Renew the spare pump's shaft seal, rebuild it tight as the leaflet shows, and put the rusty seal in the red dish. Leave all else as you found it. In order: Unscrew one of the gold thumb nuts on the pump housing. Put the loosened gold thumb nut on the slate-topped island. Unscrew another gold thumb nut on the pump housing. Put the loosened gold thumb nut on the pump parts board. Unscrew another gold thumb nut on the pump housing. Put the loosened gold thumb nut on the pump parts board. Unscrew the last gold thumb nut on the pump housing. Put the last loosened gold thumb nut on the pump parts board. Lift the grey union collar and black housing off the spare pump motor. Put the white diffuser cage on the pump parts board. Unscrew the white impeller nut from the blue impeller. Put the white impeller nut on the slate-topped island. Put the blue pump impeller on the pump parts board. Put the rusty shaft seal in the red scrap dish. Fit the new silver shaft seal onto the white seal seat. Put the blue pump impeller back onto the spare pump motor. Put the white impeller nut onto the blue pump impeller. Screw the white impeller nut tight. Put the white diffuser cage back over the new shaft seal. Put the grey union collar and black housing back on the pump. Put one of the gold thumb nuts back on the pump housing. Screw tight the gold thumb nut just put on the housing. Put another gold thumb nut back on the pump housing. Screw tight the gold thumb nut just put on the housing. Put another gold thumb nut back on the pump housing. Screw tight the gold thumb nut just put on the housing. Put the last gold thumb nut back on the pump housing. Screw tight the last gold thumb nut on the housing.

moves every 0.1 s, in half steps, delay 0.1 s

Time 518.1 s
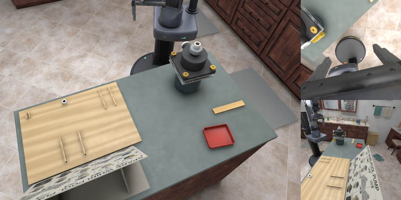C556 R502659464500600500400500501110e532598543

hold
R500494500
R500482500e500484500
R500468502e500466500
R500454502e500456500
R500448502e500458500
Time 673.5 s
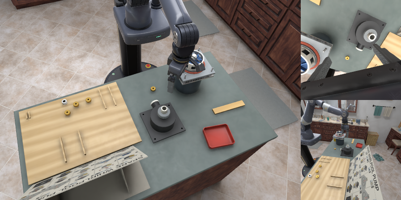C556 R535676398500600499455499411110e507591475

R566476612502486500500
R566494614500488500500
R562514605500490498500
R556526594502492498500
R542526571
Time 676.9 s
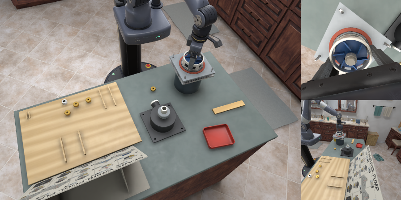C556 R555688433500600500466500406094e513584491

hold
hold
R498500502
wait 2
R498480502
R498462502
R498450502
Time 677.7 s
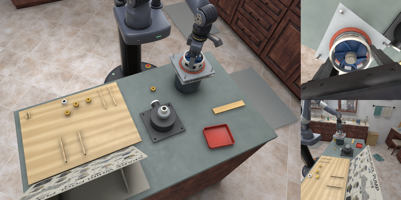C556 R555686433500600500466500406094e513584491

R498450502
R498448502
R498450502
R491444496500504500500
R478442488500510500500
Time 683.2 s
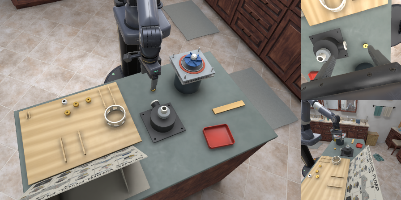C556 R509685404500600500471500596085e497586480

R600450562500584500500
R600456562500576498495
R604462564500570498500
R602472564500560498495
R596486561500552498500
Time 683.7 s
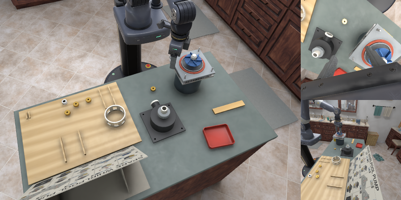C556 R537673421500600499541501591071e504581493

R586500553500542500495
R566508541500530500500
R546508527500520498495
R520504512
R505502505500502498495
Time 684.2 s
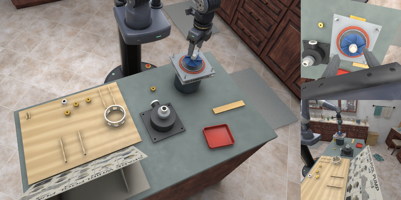C556 R554673432500600499566501575060e509581496

R498500502
R496498501500500500495
hold
R498498500500500500495
hold
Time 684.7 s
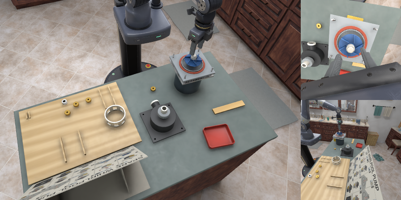C556 R555674433500600499567500574050e510581496

R498500502500500500497
R498510502
R498530500
R498544498
R498546500
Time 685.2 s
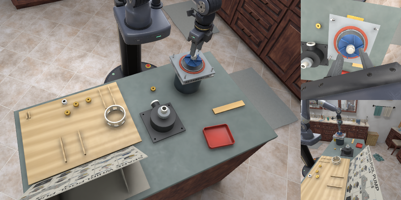C556 R555677433500600499567500574042e510581495

R498534500500500500460
R498516502500500500460
R498502502500500498467
hold
hold
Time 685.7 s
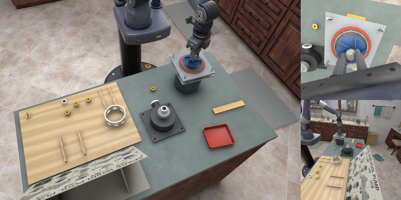C556 R555684433500600500567500574023e512583492

hold
R500496502500472500500
R500494502500424500500
R500492502500392500500
R500490502500380500500
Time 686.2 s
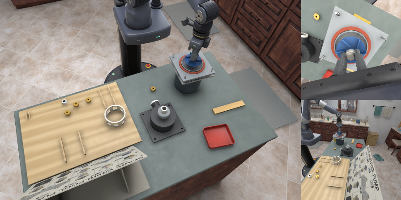C556 R555684433500600500525500597023e512583493

R498488500500380500500
R498488500500378500500
R498488500500382500500
R498488500500378500500
R498488500500380500500
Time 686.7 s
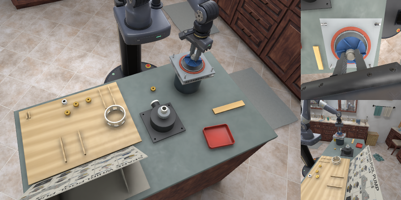C556 R555684433500600500432500573022e512583493

R500488500500380500500
R500488500500380500500
R500488498500378500500
R500488498500380500500
R500490498498378498500
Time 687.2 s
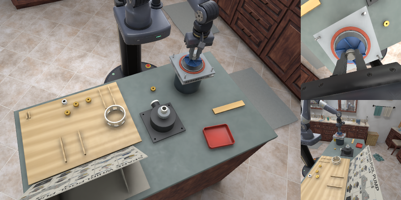C556 R555684433499600501408500460022e512583492

R500490498498380498500
R500490498498380500500
R502490500500380500500
R502490500500380498500
R502490500500380498500
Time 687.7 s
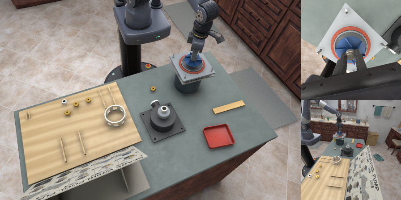C556 R555684433500600500497500400022e512583493

R502490500500380498500
R502490500500380498500
R502490500500380500500
R502490500500380500500
R502490502500378498500
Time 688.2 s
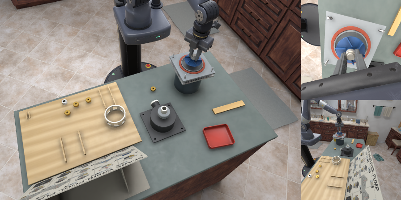C556 R555684433500600500589500454022e512583493

R502490502500380498500
R502490502500380500500
R500490502500408500500
R500490502500456498500
R500490502500488500500
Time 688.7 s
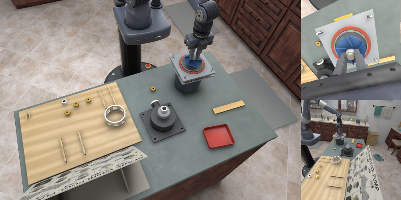C556 R555684433500600500593500538022e512583493

hold
hold
R500490502500500498512
hold
hold
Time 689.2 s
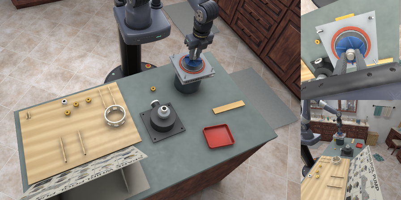C556 R555683432500600500592500539028e512583493

hold
R498502502500528500500
R498504502500576500500
R498504502500608500500
R498504502500618500500
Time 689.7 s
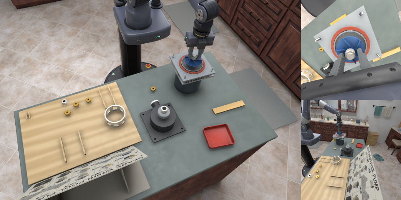C556 R555683433500600500600500493034e512583493

R498504502500620500500
R498502502500622500500
R498498500500622500500
R498498500500622500500
R498498502500620498500
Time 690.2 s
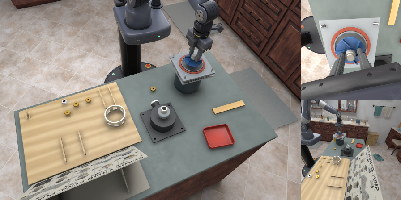C556 R555684433500600500536500407034e512583492

R498498502500618498500
R498498502500622500500
R498500500500620500500
R500498500500620500500
R498498502500620500500
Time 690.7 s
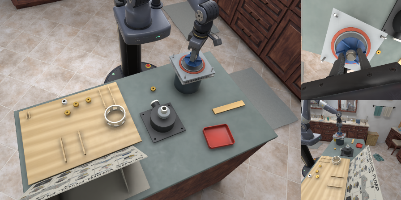C556 R555684433500600500440500420034e512583493

R498498502500620500500
R498498502500620500500
R498498502500620500500
R498500502500620500500
R498500502498620500500
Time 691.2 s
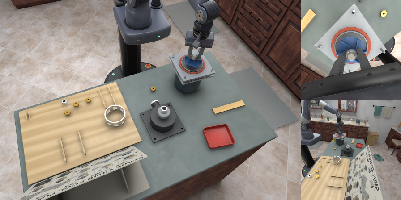C556 R555684433500600500405500530034e512583492

R498498500498618500500
R498498500500618498500
R498498500500620498500
R498498502500620500500
R500498502500620500500
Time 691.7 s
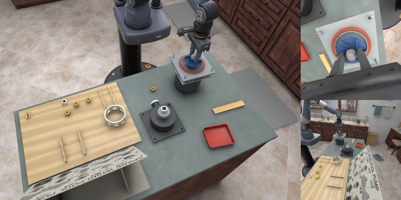C556 R555684433500600500485500599034e512583492

R500500502498622500500
R498500502498620500500
R498498502500594500466
R498498500500546500500
hold
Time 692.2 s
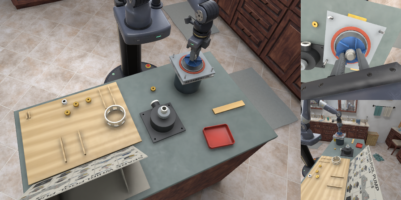C556 R555684433500600500567500574025e512583493

hold
R500498502500472500500
R500496502500426500500
R500492502500392500500
R498490502500380500500
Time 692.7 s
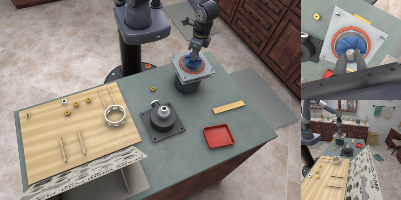C556 R555684433500600500537500593024e512583493

R498490502500380500500
R498490500500380500500
R498490500500380500500
R498490500500378500500
R498490500500380500500
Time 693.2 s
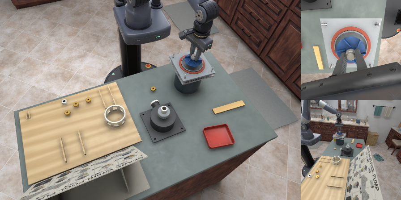C556 R555684433500600500424500565024e512583493

R500490500500382500500
R500490500500380500500
R500490498500378500500
R500490498500378500500
R500490498500378500500
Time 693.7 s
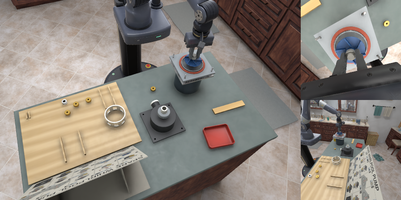C556 R555684433500600500408500460024e512583493

R500490498498378500500
R500490498498378500500
R502490498498378500500
R502490500498380500500
R502490500500380500500
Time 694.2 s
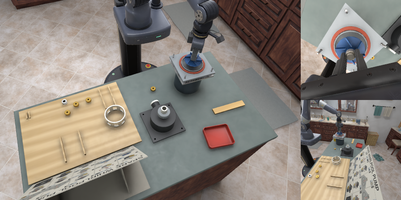C556 R555684433500600500485500401024e512583493

R502490500500380500500
R502490500500380498500
R502490500500378498500
R502490500500380498500
R502490502500380498500
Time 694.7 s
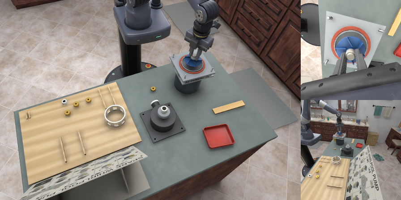C556 R555683433500600500583500444024e512583493

R502490502500380498500
R502492502500380500500
R500492502500406500500
R500492502500454498500
hold
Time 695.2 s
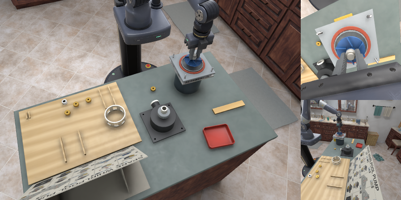C556 R555683433500600500593500537024e512583493

R500492502500498500500
hold
hold
R500492502500500500510
hold
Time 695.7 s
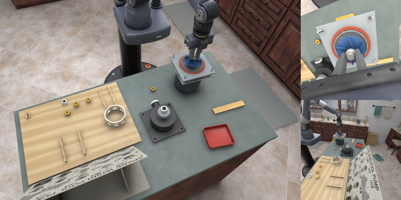C556 R555683432500600499592500539030e512583493

hold
hold
R498502502500528500500
R498502502500576498500
R498502502500608498500
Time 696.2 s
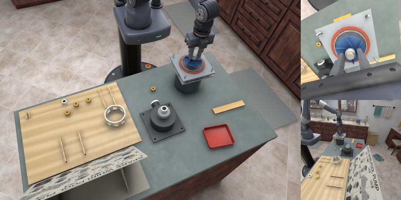C556 R555683433500600500599500514034e512583493

R498502502500618500500
R498502502500618500500
R498502502500620500500
R498500500500622500500
R498498500500620500500
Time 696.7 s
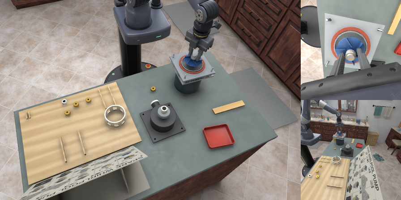C556 R555684433500600500555500417034e512583493

R498498502500618500500
R498498502500622500500
R498498502500622500500
R498498500500620498500
R498498500500618498500
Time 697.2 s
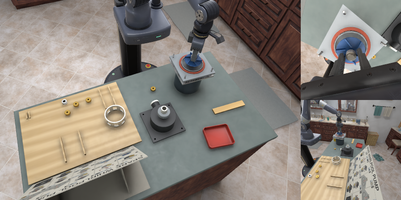C556 R555683433500600500450500413034e512583493

R498498502500622500500
R500498502500620500500
R500500502500618500500
R498500502500620500500
R498498502500620500500
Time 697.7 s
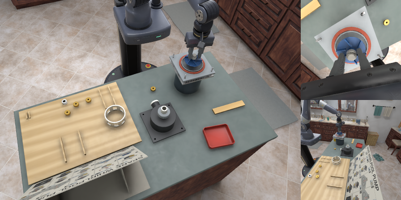C556 R555684433500600500400500496034e512583493

R498498502500622500500
R498498500498620500500
R498498500498620500500
R498498502500618500500
R498500502500620498500
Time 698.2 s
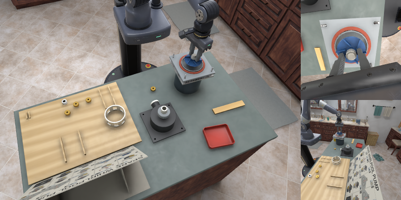C556 R555683433500600500454500589034e512583493

R498500500500622500500
R498498502500618500500
R500498502500620500500
R498498502498592500466
R498500500498548500500
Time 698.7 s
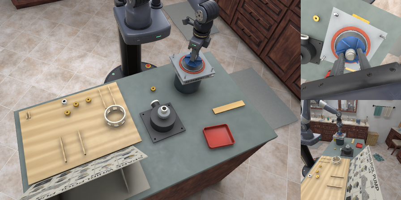C556 R555683433500600500558500581034e512583493

hold
hold
hold
hold
R500498502500472500500
R500496502500424500500
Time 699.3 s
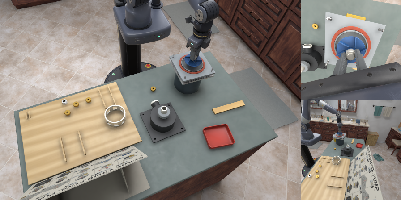C556 R555683433500600500561500579023e512583493

R500492502500392500500
R498490502502382500500
R498490502500380500500
R498490500500380500500
R498490500500380500500
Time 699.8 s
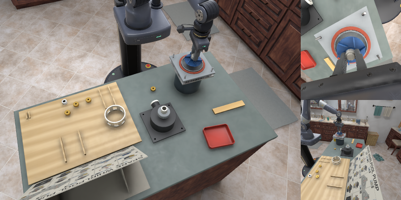C556 R555683433500600500470500595023e512583493

R498490500500380500500
R498490500500382500500
R498490500500380500500
R500490500500378500500
R500490498500380500500
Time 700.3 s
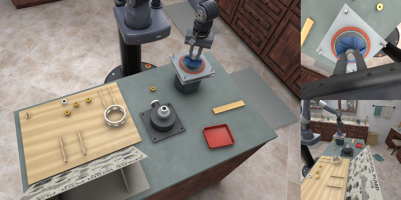C556 R555683433500600500401500515023e512583493

R500490498500380500500
R500490498498380498500
R500490498498380498500
R500490498498382500500
R500490500498380500500
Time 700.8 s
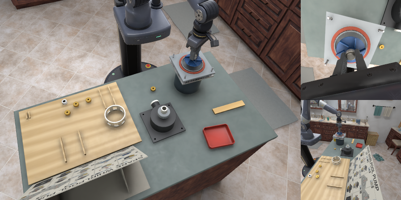C556 R555683433500600500453500412023e512583493

R502490500500378500500
R502490500500378500500
R502490500500380498500
R502490500500380498500
R502492500500378498500
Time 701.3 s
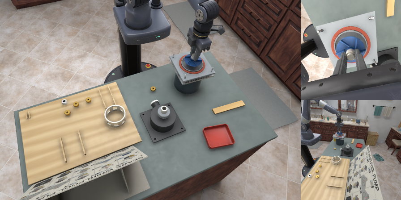C556 R555683433499600500559501420022e512583493

R500492500500378498500
R500492500500382498500
R500492502500382498500
R500492502500380498500
R500492502500408500500
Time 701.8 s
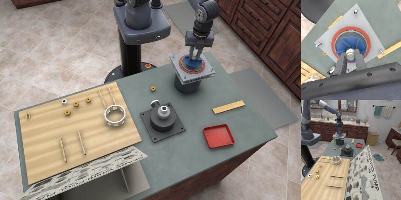C556 R555683433500600500598500520022e512583493

R500492502500456500500
R500492502500488498500
hold
hold
R500492502500500500512
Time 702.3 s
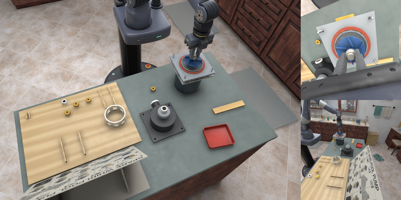C556 R555683433500600500592500538022e512583493

hold
hold
hold
R498502502500528498500
R498502502500574500500
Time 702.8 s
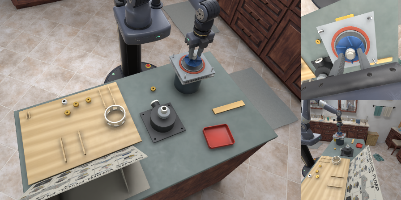C556 R555682433500600500593500537034e512582493

R498502502500608500500
R498504500500618500500
R498504500500622500500
R498500502500620500500
R498498502498620500500
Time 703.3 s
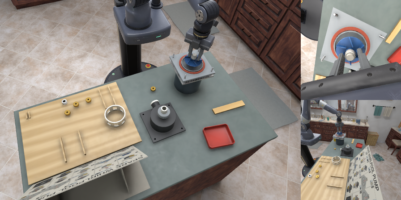C556 R555683433500600500580500440034e512583493

R498498502498620500500
R498498502500620500500
R498498500500620500500
R498498500500622500500
R498500502500618498500
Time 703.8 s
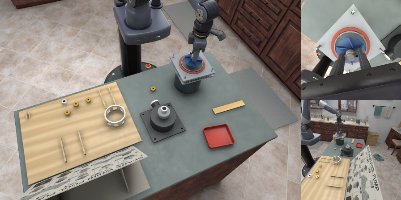C556 R555683433500600500470500404034e512583493

R498500502500620498500
R498498502500620500500
R500498502500620500500
R500498502500620500500
R498498500500620500500
